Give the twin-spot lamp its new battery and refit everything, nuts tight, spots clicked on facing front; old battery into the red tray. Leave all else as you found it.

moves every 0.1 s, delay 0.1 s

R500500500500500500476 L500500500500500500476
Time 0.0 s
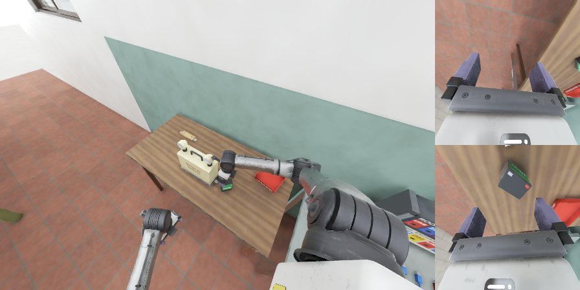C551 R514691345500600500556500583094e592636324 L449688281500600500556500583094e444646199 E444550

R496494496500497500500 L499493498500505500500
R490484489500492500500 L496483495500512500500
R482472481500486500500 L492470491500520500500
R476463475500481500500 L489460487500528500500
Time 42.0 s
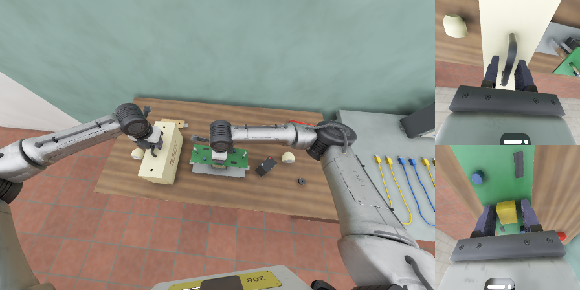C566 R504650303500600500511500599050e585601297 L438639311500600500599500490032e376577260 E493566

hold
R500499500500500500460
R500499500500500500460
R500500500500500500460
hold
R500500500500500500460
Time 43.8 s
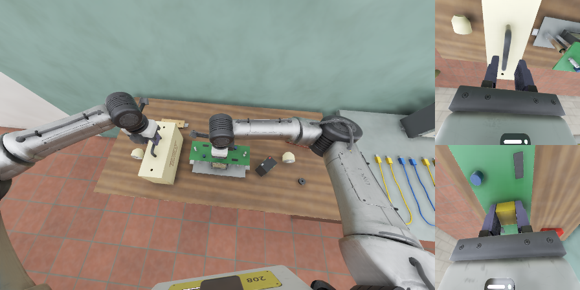C566 R504639303500600500511500599030e585597298 L439625311500600500598500481032e375573260 E493566

R502460502 L535476496500535500500
R509470508 L541492495500538500500
R518483516 L543500495500539500500
R528499526 L543507495500539500500e528502524
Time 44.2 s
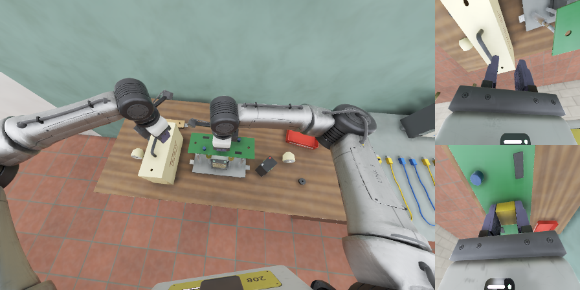C566 R506624305500600500510500599030e586588300 L454616309500600500576500436032e382567267 E493566

R536511534 L543511495500539500500e529502523
R540521537 L542513495500539500500e531504523
R540527537 L542513495500538500500
R538532536 L543513495500536500500
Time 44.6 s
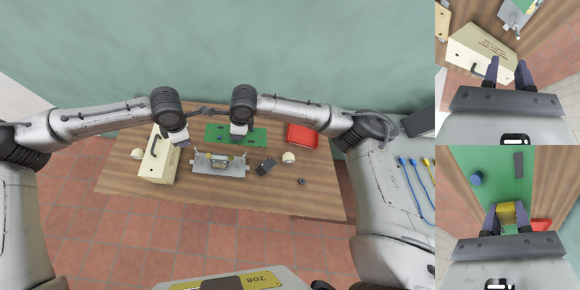C566 R521630320500600500510500599030e598587296 L472620307500600500528500404032e394568277 E493566

R536536534 L543513495500531500500
R533541530 L537511496500520500500
R529546527 L527508496500509500500
R522551522e501517493 L513504498
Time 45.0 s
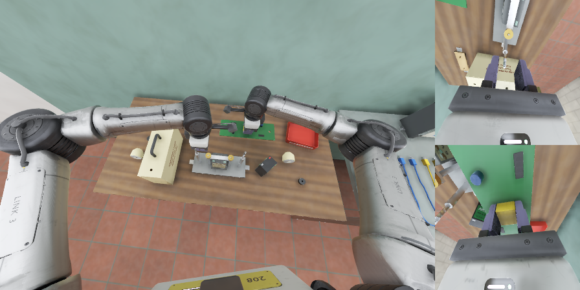C566 R537646333500600500511500599030e605593291 L489625305500600500490500400032e409572284 E493566

R517554517e496519495
R512556512e491522496
R507555507e489523496
R503546503 L500500500
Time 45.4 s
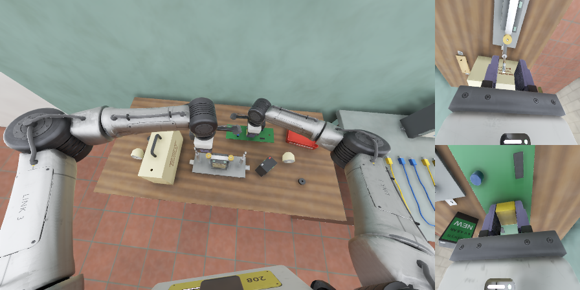C566 R544669340500600500511500599030e604601289 L491626304500600500490500401032e412573286 E493566

R500534500
R498523500
R499516500500500500514
R499508500
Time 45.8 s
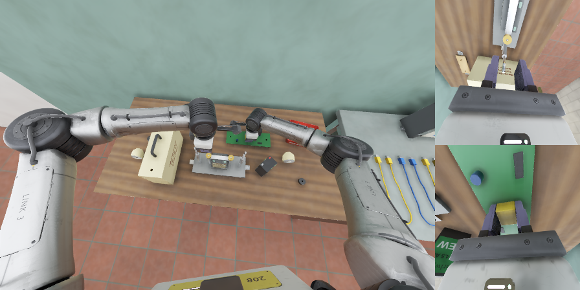C566 R544683341500600500511500599030e600608288 L491626304500600500490500401032e412573286 E493566

R500502500
hold
hold
hold
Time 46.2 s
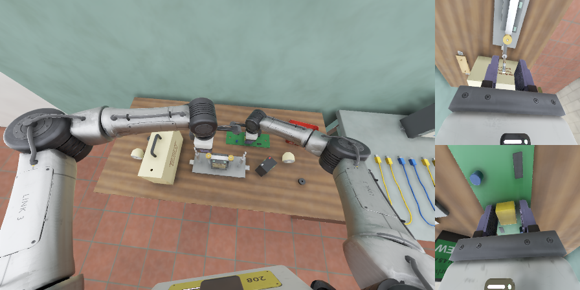C566 R544684341500600500510500599044e599610288 L491626304500600500490500401032e412573286 E493566

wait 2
L500513499
L499529499
L499544499
L500550500e503526498
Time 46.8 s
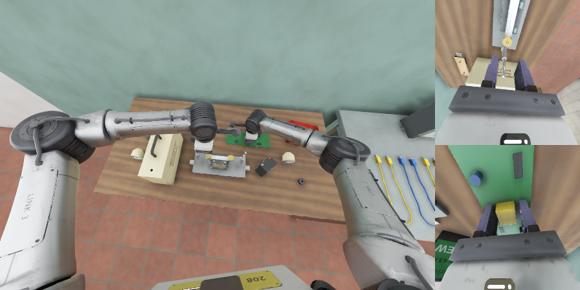C566 R544684341500600500511500599044e599610288 L491632304500600500490500401032e412577285 E493566

L500546500e504523498
L500536500e504518498
L500525500
L500517500
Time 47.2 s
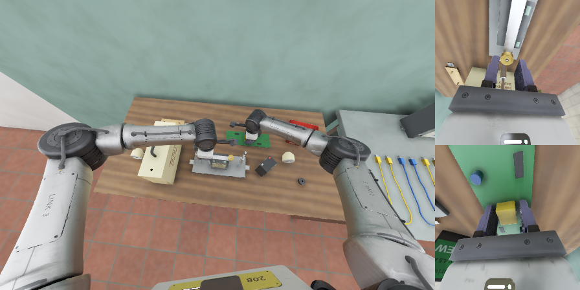C566 R544684341500600500511500599044e599610288 L491651304500600500490500401032e414586285 E493566

L500509500
hold
L500500500
hold
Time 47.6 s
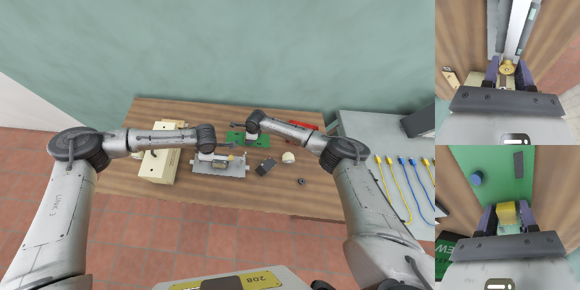C566 R544685341500600500510500599044e599610288 L491656304500600500490500401032e414589284 E493566

L501500500
L509500499
L515500498
L512500494
L501500491
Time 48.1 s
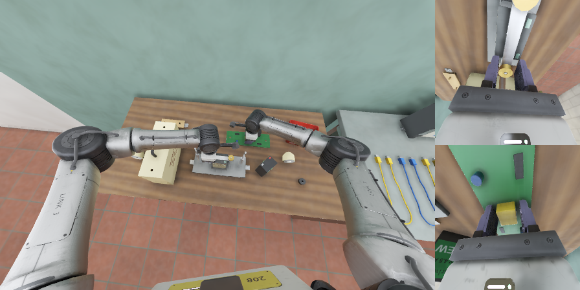C566 R544685341500600500510500599044e599610288 L494656304500600500490500401032e417590285 E493566

L482500494
L468500497499500500500
L473501505
L491502512
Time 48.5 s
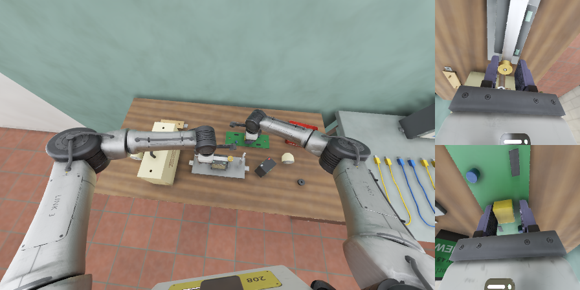C566 R544684341500600500511500599044e599610287 L489655303500600501489501401033e412590283 E493566

L519501509499500500500
L537499501
L530499492e521501507
L509499486
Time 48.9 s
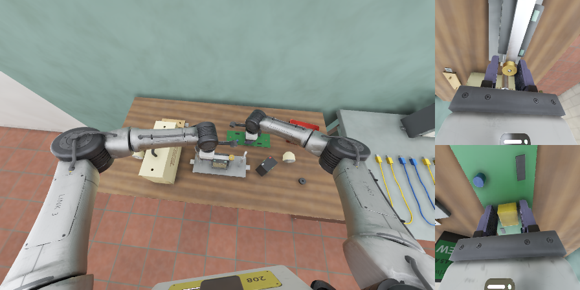C566 R544685340500600500510500599044e599610288 L494656305500600499489499401033e418590285 E493566

L479500490
L462500499
L469501506
L491502511
